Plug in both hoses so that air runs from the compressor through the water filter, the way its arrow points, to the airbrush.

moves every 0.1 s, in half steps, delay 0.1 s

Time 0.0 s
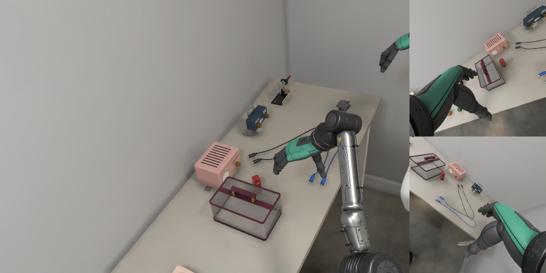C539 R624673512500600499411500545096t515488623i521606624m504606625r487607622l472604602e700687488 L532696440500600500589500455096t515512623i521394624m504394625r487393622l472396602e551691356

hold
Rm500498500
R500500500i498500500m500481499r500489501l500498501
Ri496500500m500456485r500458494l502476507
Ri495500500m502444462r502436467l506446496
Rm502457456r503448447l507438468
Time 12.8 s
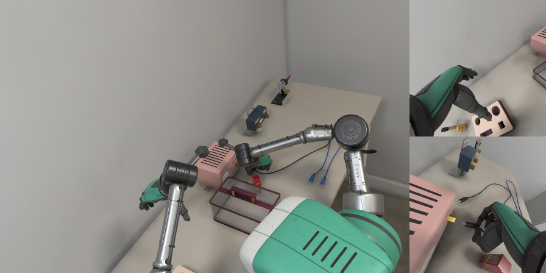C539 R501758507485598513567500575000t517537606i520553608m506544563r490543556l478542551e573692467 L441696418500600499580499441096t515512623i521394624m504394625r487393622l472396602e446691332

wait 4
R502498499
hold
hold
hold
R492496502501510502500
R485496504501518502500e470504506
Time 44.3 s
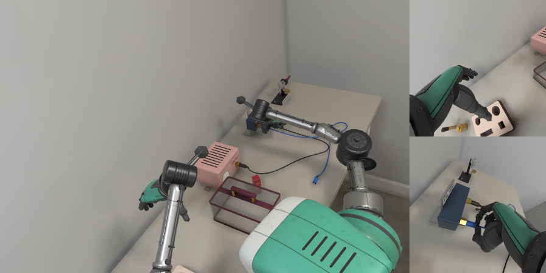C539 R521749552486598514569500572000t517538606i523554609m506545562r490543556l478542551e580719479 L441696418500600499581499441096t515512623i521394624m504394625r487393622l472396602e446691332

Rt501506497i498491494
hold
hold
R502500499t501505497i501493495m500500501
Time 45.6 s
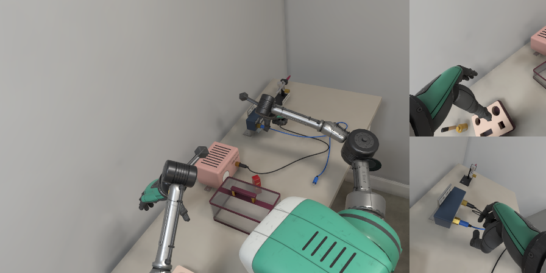C539 R525742547484598512559500581011t517529606i518565608m507544574r490541566l479539559e590721477 L441696418500600499580499441096t515512623i521394624m504394625r487393622l472396602e446691332

R528506457499458498500
R526506458501458498500
R528506457500460500500
R528508457500460500500
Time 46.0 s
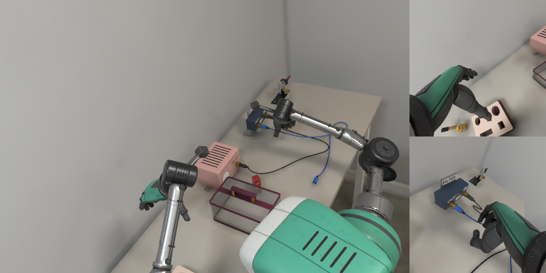C539 R530743538482598508533499594011t518529606i518565608m507544574r490540566l479539560e602730474 L441696418500600499580499441096t515512623i521394624m504394625r487393622l472396602e446691332

R528508457499458498500
R528508457499458498500
R528508457499460498500e538544473
R529506459500460500500e537542469
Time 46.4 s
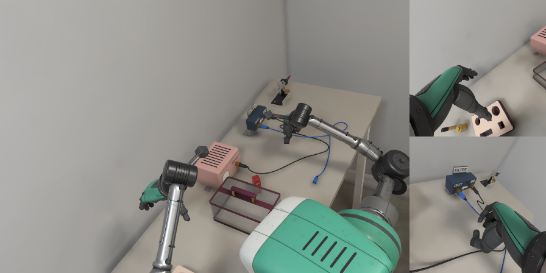C539 R535745530481598502505499600011t518529606i518565608m507544574r490540566l479539560e611741468 L441696418500600499580499441096t515512623i521394624m504394625r487393622l472396602e446691332

R528508457499460498500
R526508458500458500500
R526508458499458498500
R527508460498460499500
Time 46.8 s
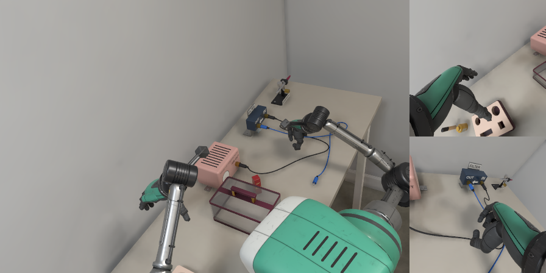C539 R541747521481598497477498597011t518529606i518565608m507544574r490540566l479539560e617749462 L441696418500600499580499441096t515512623i521394624m504394625r487393622l472396602e446691332

R528506457499460498500
R528508457499460498500
R526508458499458498500
R527506460500458500500
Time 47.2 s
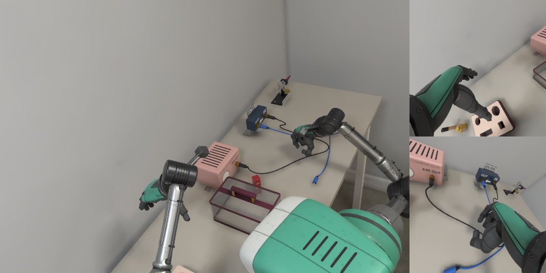C539 R546748512484598492451499587011t518529606i518565608m507544574r490540566l479539560e619756457 L442696418500600499580499441096t515512623i521394624m504394625r487393622l472396602e446691332

R526508458500458500500
R526508458499460498500e511520479
R526508458499460498500
R527508460498460499500
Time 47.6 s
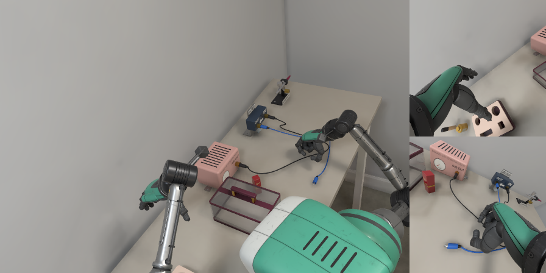C539 R551750504487599489428499569011t518529606i518565608m507544574r490540566l479539560e621761453 L442696418500600499580499441096t515512623i521394624m504394625r487393622l472396602e446691332

R523508463498464499500
R519510470499470498500
R511516480499480498500
R506520490
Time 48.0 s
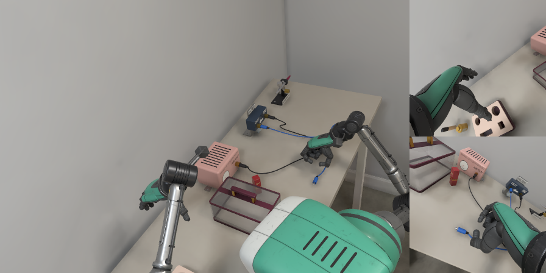C539 R556752497491599486414499550011t518529606i518565608m507544574r490540566l479539560e621765450 L442696418500600499580499441096t515512623i521394624m504394625r487393622l472396602e446691332

hold
R499506498500500500500
R500500500
hold
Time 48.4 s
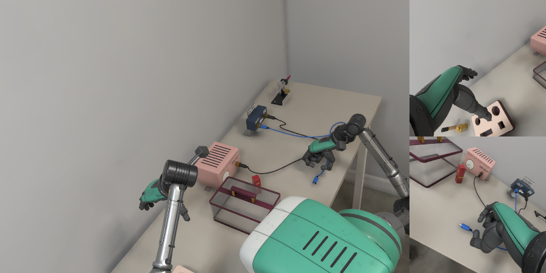C539 R556754496492599485413500549011t518529606i518565608m507544574r490540566l479539560e621766449 L442696418500600499580499441096t515512623i521394624m504394625r487393622l472396602e446691332

hold
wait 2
R499518498
R499538498
R501554498
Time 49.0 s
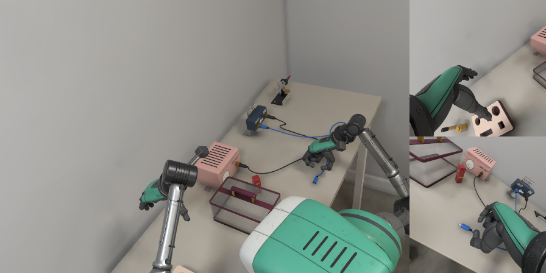C539 R556757496492599485413500549011t518529606i518565608m507544574r490540566l479539560e622768448 L441696418500600499580499441096t515512623i521394624m504394625r487393622l472396602e446691332

R501554498
R499540498
R499524498
R500510500
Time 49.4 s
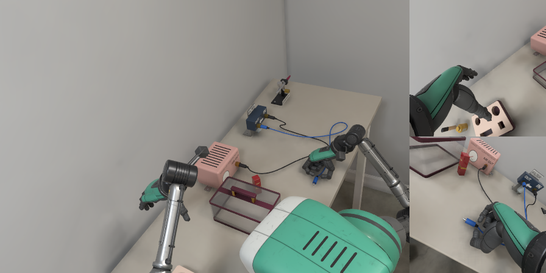C539 R556766495492598485413500549011t518529606i518565608m507544574r490540566l479539560e622772443 L442696418500600499580499441096t515512623i521394624m504394625r487393622l472396602e446691332

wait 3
Rt500500501
hold
Ri499500500
hold
hold
Rt500504501i501495500
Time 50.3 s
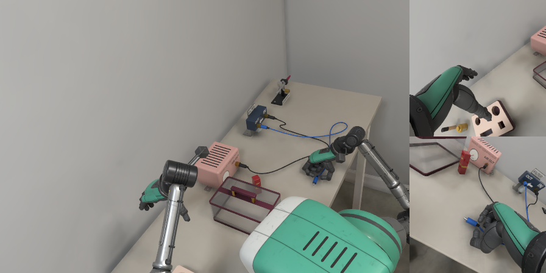C539 R556766495492599485413500549010t518529606i517565608m507544574r490540566l479539560e622772443 L442696418500600500580499441096t515512623i521394624m504394625r487393622l472396602e446691332

hold
R500502500
Rt499503500i500495500
Ri500495500
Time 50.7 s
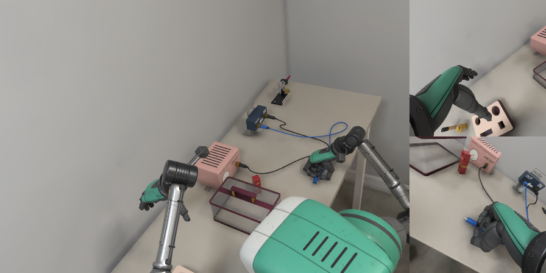C539 R556766495492599485413500549004t518533606i518560608m507544574r490540566l479539560e622772443 L442696418500600500580500441096t515512623i521394624m504394625r487393622l472396602e446691332

R500500500t499502500i500495500
Rt500503500i501495500
Rt500503500i500495500
R500502500t500503500i500498500
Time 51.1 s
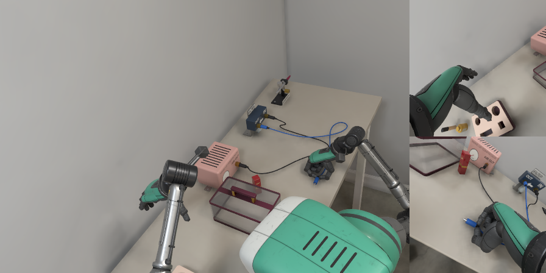C539 R556766495492599485413500549000t517535606i519554608m507544574r490540566l479539560e622772443 L441696418500600499580499441096t515512623i521394624m504394625r487393622l472396602e446691332

Rt500501499i500498499
R500502500t501505497i501494496m500500497r500500498l500500498
Rt501509495i502491494r500500497l501500497
Ri502491495m500500497
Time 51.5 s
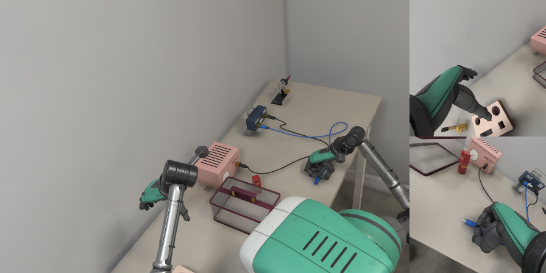C539 R556767495492599485413500549000t517536605i519553607m507544572r490540564l479539558e622772443 L441696418500600499580499441096t515512623i521394624m504394625r487393622l472396602e446691332

Rm500500497r500500497l501501497
Rm500500497r500500497
Rm500500497l501500498
Ri500492495m500500497r500500497l500500498
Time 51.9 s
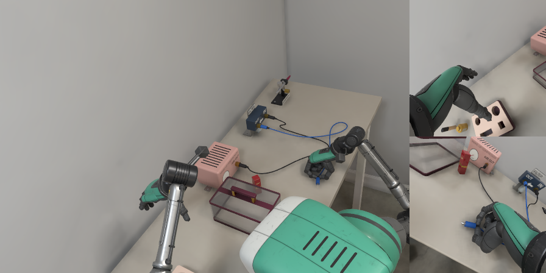C539 R556767495491599485413500549000t517536605i521552607m507544569r490540561l479540555e622772443 L442696418500600499580499441096t515512623i521394624m504394625r487393622l472396602e446691332

R500496500t502509496i500491495m500500497l500500498
R501478502500504500500t502510495m500500497r500501497l500500498
R500458508500508500500i502490494m500500497l500501498
R501452518500520500500t502511495m500500497r500501498
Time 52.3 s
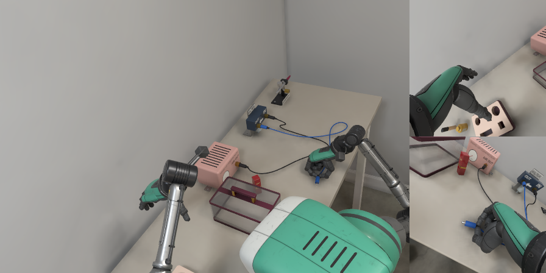C539 R556763496491599485414500551000t517536605i519552607m507544565r490541558l479540553e622770445 L442696418500600499580499441096t515512623i521394624m504394625r487393622l472396602e446691332

R500458531498530501500
R500466539499538502500
R499470542501540502500m500501499r500501499l500501499
R499476544500540500500
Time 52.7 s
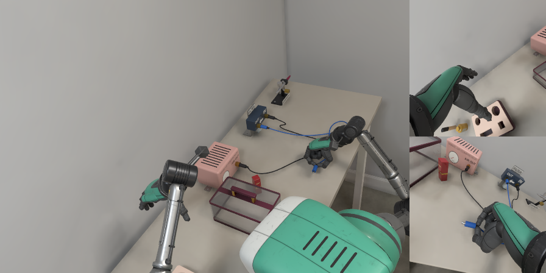C539 R556755503487598487428500570000t517537606i520552608m507544563r490541557l478541552e621766449 L442696418500600499580499441096t515512623i521394624m504394625r487393622l472396602e446691332

R498480546500540500500
R498484548500540500500r499501499
R498488548500540500500
R498490548500540500500
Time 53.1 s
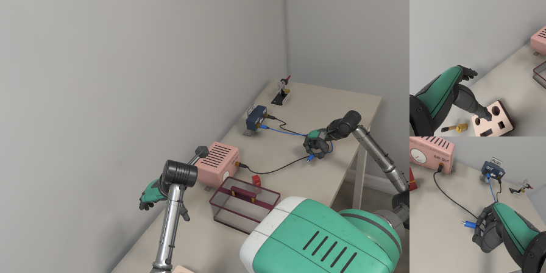C539 R555752513484598490450501587000t517537606i520552608m507545562r490542556l478542551e621761454 L442696418500600499580499441096t515512623i521394624m504394625r487393622l472396602e446691332

R498492548501540502500
R499492550502540501500
R498490548502538499500
R498492538500532500500
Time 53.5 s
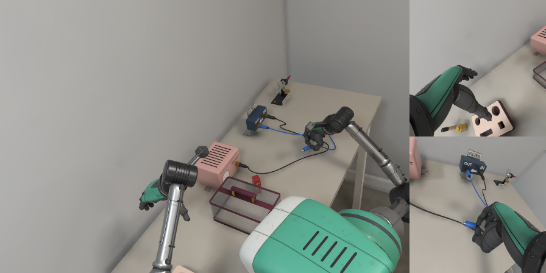C539 R555751523482598495476500597000t517537606i520552608m507545562r490542556l478542551e619756457 L442696418500600499580500441096t515512623i521394624m504394625r487393622l472396602e446691332

R499494527500524500500
R502496514
R501498504502504499500
R500500500
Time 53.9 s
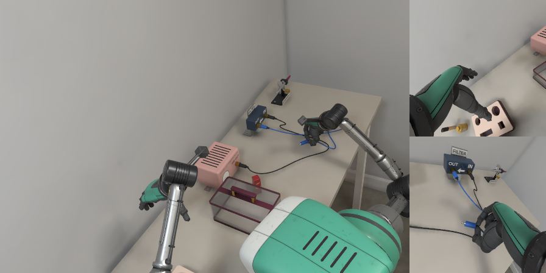C539 R555750527482598497487500599000t517537606i520552608m507545562r490542556l478542551e618754459 L441696418500600499580499441096t515512623i521394624m504394625r487393622l472396602e446691332

hold
R500498500500500500500
B500497500
B501488502
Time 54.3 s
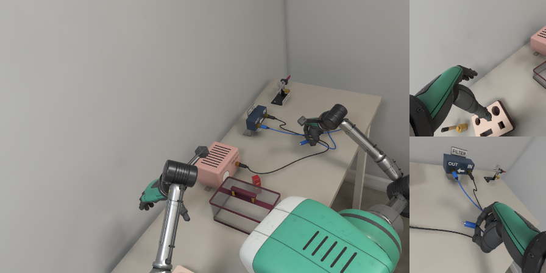C539 R555750527482598498487500599000t517537606i520552608m507545562r490542556l478542551e618754459 L441696418500600500580499441096t515512623i521394624m504394625r487393622l472396602e446691332

B503475504
B505461506
B506449507
B507440509
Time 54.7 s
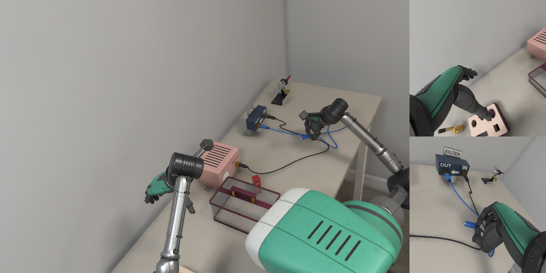C539 R559750539482598498485500599000t517537606i520552608m507545562r490542556l478542551e624754472 L447696428500600500581499442096t515512623i521394624m504394625r487393622l472396602e453691342

R502502501 B508435510
B508434511
B508436510
B507441509
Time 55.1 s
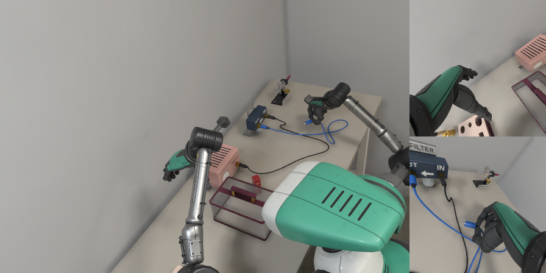C539 R566750562482598497482500598000t517537606i520552608m507545562r490542556l478542551e633754497 L458696449500600499583499444096t515512623i521394624m504394625r487393622l472396602e466691362

B506448508
B505459507
B504471505
B502485502
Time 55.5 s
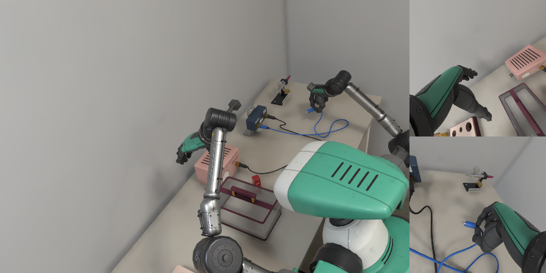C539 R571750578482598496481500598000t517537606i520552608m507545562r490542556l478542551e638754514 L465696463500600499584499446096t515512623i521394624m504394625r487393622l472396602e474691376

hold
hold
hold
hold
